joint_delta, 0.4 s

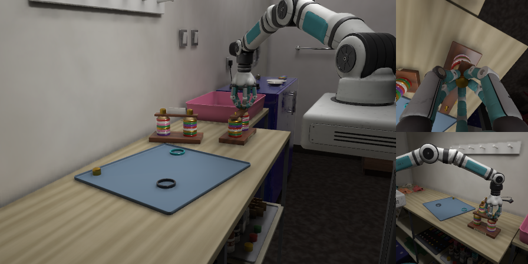R joints 47 62 52 0 66 160, 553 -520 136, 0 0 -100, -89 45 0, 21, tips 0 -19 146, 18 -6 146, 11 15 145, -11 15 146, -18 -5 146. Torso joints 741. Base. Camera 36 965 443, 43 -86 -27, -89 -45 0

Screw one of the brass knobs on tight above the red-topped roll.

R500499501500501590485t500509496i491503495m495493496r504490494l512501494 B500500500
